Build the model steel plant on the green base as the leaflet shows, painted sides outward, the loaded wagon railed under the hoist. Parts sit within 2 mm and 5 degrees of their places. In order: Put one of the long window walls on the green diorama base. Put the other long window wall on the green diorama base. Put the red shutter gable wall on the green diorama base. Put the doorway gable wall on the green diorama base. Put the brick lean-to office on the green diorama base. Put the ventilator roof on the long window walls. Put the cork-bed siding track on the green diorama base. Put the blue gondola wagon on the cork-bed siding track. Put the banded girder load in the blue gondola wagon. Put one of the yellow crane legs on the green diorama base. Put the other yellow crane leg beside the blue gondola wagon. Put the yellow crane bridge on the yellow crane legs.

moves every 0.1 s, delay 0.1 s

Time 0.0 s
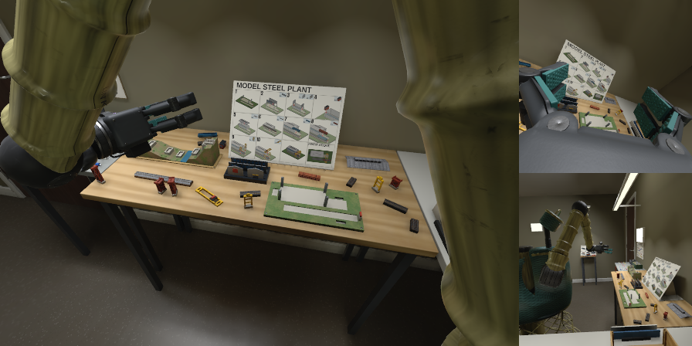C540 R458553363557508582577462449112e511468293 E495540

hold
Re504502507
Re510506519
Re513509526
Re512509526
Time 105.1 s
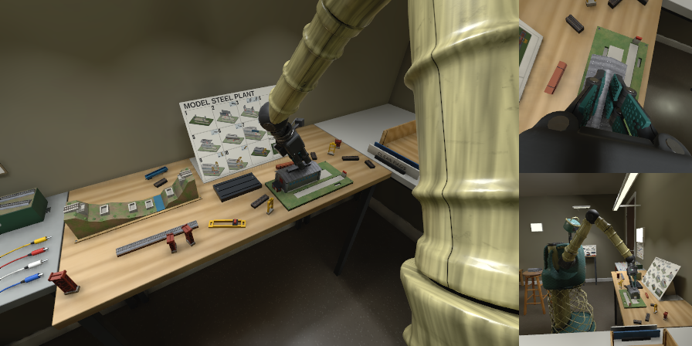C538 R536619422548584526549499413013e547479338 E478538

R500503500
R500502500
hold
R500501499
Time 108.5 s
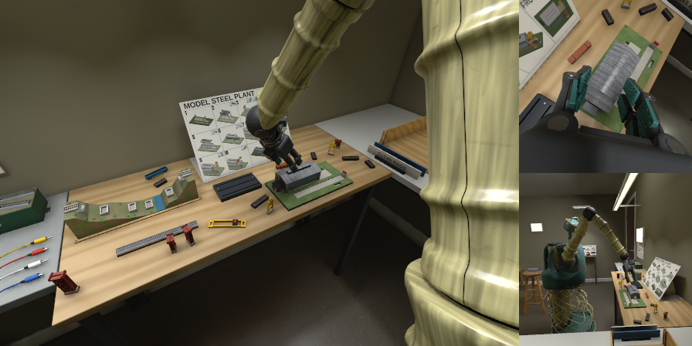C538 R522614414537582543576499435056e544472329 E478538

R476499487501484499500e489493487
R474499486501483499500
R474499486501482500500
R473499486502482500500
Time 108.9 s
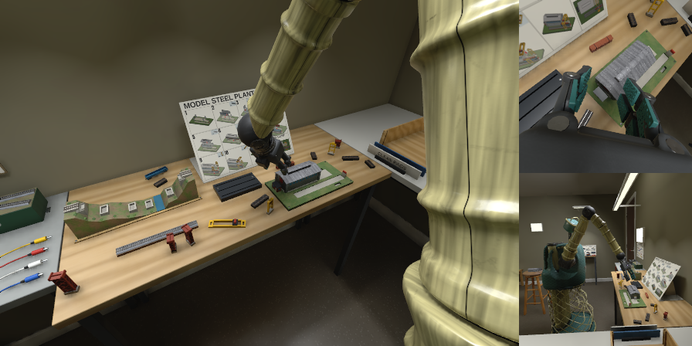C538 R511614409527581553590499456056e538469323 E478538

R473500486502482500500
R473501485501481500500
R474501485501482500500
R474500486502482500500
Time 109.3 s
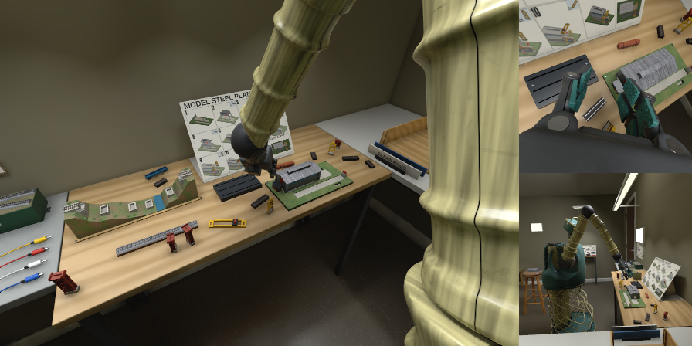C538 R500614402511579560598499483056e536467319 E478538

R473500486502482500500
R473501486501482501500
R474502485501481501500
R473501485502481501500
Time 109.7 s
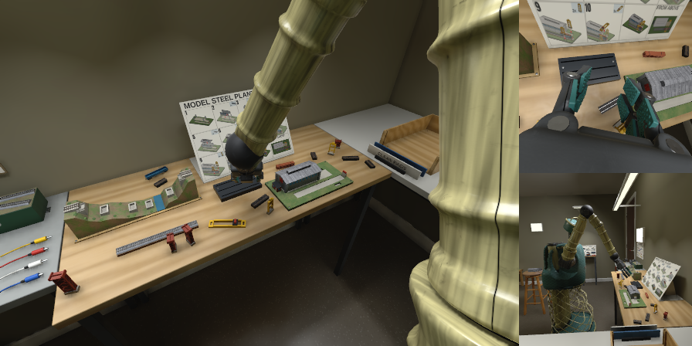C538 R488614396494578563599499510056e540467320 E478538

R473501485502482501500
R473501486501482501500e518507513
R473502486501481501500e517508514
R474502485501481501500
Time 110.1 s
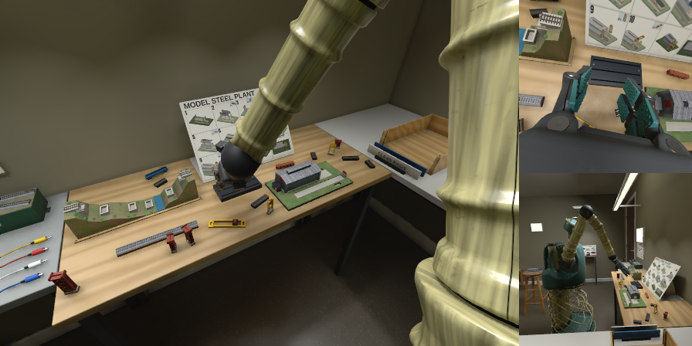C538 R476615389476576560593499538056e548470325 E478538

R474502485501482501500
R473502485501482502500
R473503485501481502500
R474503486501481502500
